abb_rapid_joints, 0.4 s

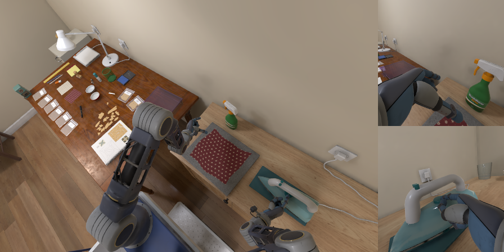R joints 34 89 11 112 -19 -89 50, 679 -244 76, 79 42 -44, 51 -85 12, 0, tips 27 66 79, 26 94 101, 5 34 54, -8 32 50. L joints 9 61 -5 120 1 -61 70, 746 239 191, 69 -38 -61, -49 -87 0, 58, tips 12 9 104, 13 -88 104, 5 -36 62, -8 -33 55. Torso joints 731. Camera 447 -153 1091, 24 44 -87, 63 -75 -20
T_ROB_R: MoveAbsJ [34.5,89.1,11.5,112.0,-18.9,-89.4,49.9], vmax, fine, tool0;
T_ROB_R: g_MoveTo 0.0;
T_ROB_R: Set_thumb [27.5,65.5,79.3];
T_ROB_R: Set_index [26.3,94.4,101.2];
T_ROB_R: Set_middle [4.7,34.1,54.0];
T_ROB_R: Set_ring [-8.0,31.8,49.7];
T_ROB_L: MoveAbsJ [9.2,60.7,-4.9,119.7,0.6,-61.0,69.8], vmax, fine, tool0;
T_ROB_L: g_MoveTo 58.2;
T_ROB_L: Set_thumb [12.5,8.9,103.7];
T_ROB_L: Set_index [12.9,-87.7,104.1];
T_ROB_L: Set_middle [5.3,-36.2,62.3];
T_ROB_L: Set_ring [-8.2,-33.5,55.0];
Set_torso [731.4];

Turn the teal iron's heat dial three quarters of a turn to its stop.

T_ROB_R: MoveAbsJ [35.3,86.9,11.7,115.6,-18.7,-87.9,50.7], vmax, fine, tool0;
T_ROB_R: Set_thumb [27.5,65.7,79.3];
T_ROB_R: Set_index [8.3,69.4,105.2];
T_ROB_R: Set_middle [4.8,33.3,53.2];
T_ROB_R: Set_ring [-7.9,31.3,50.0];
T_ROB_L: MoveAbsJ [9.2,60.6,-5.0,119.8,0.6,-60.9,69.8], vmax, fine, tool0;
T_ROB_L: g_MoveTo 58.5;
T_ROB_L: Set_thumb [12.5,8.9,104.1];
T_ROB_L: Set_index [13.0,-87.8,104.1];
T_ROB_L: Set_middle [5.3,-36.6,61.8];
T_ROB_L: Set_ring [-8.2,-33.5,55.1];
